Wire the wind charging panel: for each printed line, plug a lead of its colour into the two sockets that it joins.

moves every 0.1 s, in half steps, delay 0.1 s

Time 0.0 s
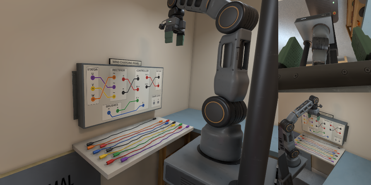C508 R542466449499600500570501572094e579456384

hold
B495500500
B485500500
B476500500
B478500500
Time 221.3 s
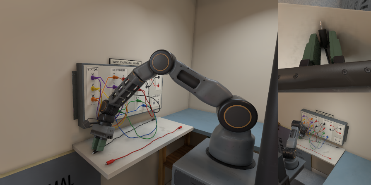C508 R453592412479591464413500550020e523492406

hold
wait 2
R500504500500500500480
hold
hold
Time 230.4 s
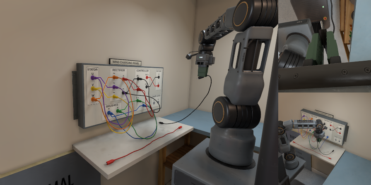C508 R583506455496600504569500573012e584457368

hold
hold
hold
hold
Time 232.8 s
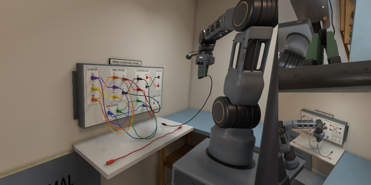C508 R583506455496600504569500573012e584457368

R474510519502500504500
R444520538507500507500
R423530552509500509500
R414534558511500511500
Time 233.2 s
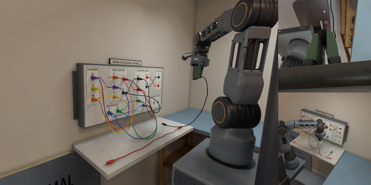C508 R575509460493600507569500573012e584456371

R406536560511500513500
R404536561511500513500
R406534560513500513500
R406534558514500515500
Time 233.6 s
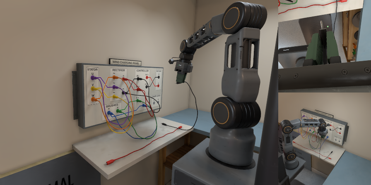C508 R555517472485598514569500573012e584456382

R408534558512500515500
R410534558511500513500
R411532556513500511500
R415530551513500513500
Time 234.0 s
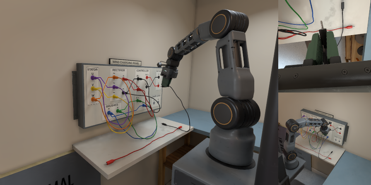C508 R536524484477595522569500573012e579458395

R422528545511500513500
R436524537509500511500
R462514522
R487504507
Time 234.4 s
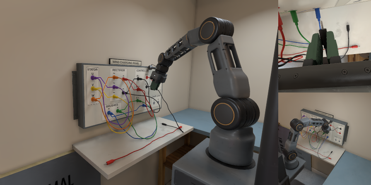C508 R521530493470591528569500573012e573461405

hold
hold
hold
hold
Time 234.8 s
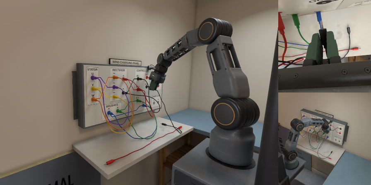C508 R520530493469591529569500573012e572461406

hold
hold
hold
hold
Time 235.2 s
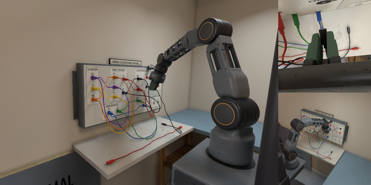C508 R520530493469591529569500573012e572461406

hold
hold
hold
R497492510
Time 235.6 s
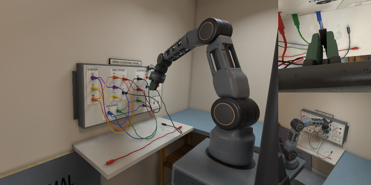C508 R520530493469591529569500573012e572461406

R496484521500500498500
R495486525
R494492519
R492496515
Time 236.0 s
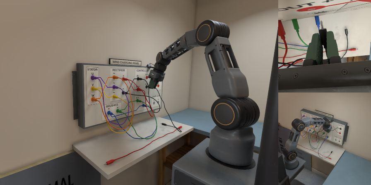C508 R519528497470591529569500573012e571462408

R491500511
R489500511
R487500511
R484500516
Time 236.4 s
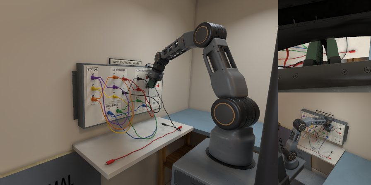C508 R517527499470591528569500573012e569464411

R482500518
R484500518
R482500520
R482500520
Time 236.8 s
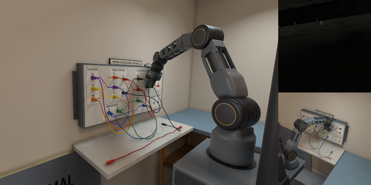C508 R516527501471592527569500573013e568465413

hold
hold
hold
R497500506504500504515
R500500504
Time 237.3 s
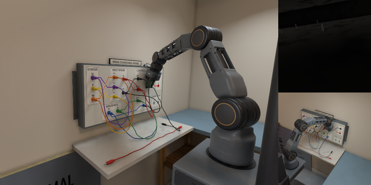C508 R515527502471592527569500573012e567466414

R500500502502500502500
hold
hold
hold
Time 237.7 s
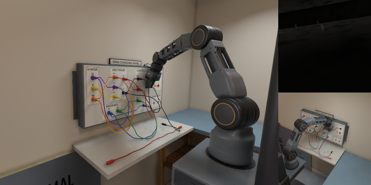C508 R515527502470591528569500573012e567466414

hold
hold
hold
hold
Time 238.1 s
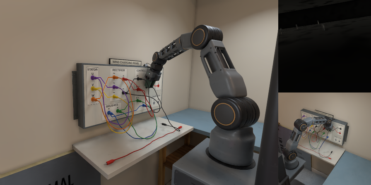C508 R514527501470591528569500573027e567465413

hold
hold
R506506499502500500494
R510510495502500502474
hold
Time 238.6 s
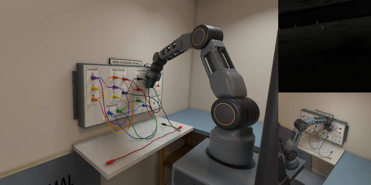C508 R515528501470591529569500573027e568465413

hold
hold
hold
hold
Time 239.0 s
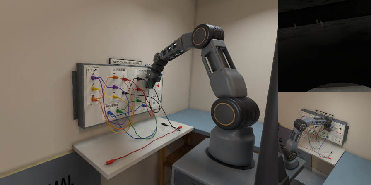C508 R515529501469591529569500573013e568465412

hold
R497500506
R491500511
R486500516
R484500518
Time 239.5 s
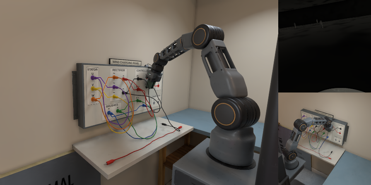C508 R515528501470591528568500573012e568465413

R486500518
hold
hold
R495502509
R502502502
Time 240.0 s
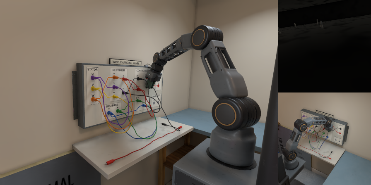C508 R515528501470592527568501573012e567466414

R504500500
R504500500
hold
hold
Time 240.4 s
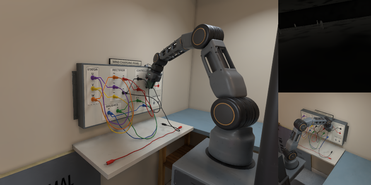C508 R515529501469591529568500573012e568465413

R500500500500500500515
R500500502
hold
hold
hold
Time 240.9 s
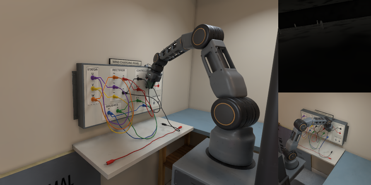C508 R515529501469591529568500573012e568465413

hold
hold
hold
R511476493
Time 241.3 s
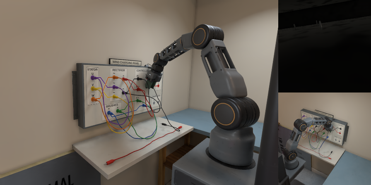C508 R515529501469591529569500573027e568465413

R527456487498500498494
R555458490496498496500
R580480499495494494493
R583520507500492498500
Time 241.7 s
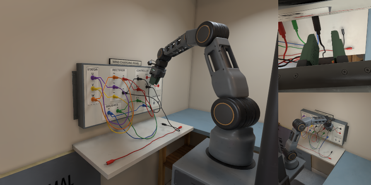C508 R524522500470592527568500574022e571463410

R569558509502494504500
R549582507502496504500
R537590504502496502500
R528592501
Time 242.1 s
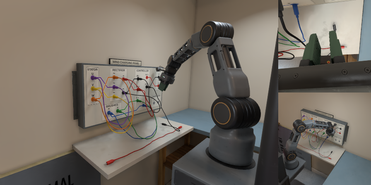C508 R537534501468591527564500577020e576462410

R522592502502498500500
R520588502500498500500
R520586500
R518586498
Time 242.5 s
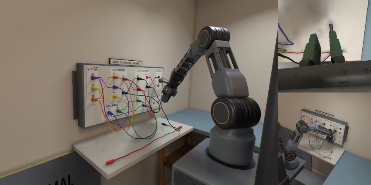C508 R542553502467590527563500578020e576465416

R518586498500498500500
R518586500
R516584500
R514578500
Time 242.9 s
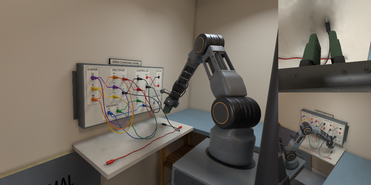C508 R546572502467591526562500578020e576470425

R514564500
R510536499
R502512500
hold
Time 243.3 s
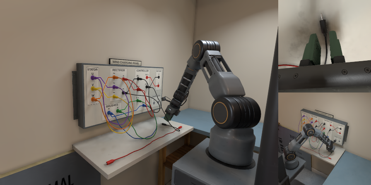C508 R548583502467591526563500578020e576476431

R500500500
hold
R498502500
R492514505500498500500
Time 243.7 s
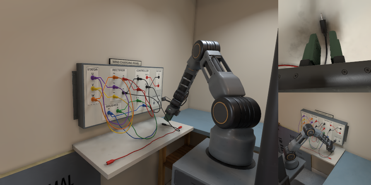C508 R548583502467591527563500578020e576476432

R487530509
R487536511500498500500
R489534507500498500500
R494526505
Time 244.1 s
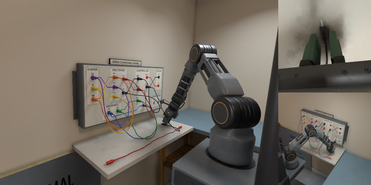C508 R546590503467591526561500579020e574480435

R498522502
hold
R500506500
R500506500500500500480
hold
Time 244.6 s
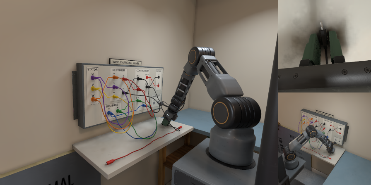C508 R546592504466591526561500579020e573482438

hold
hold
hold
hold
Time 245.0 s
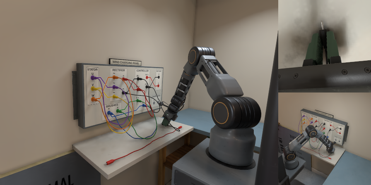C508 R545592503466591526561501579012e573482437

hold
hold
R510480495500500498500
R522456482
R543452453498500496500
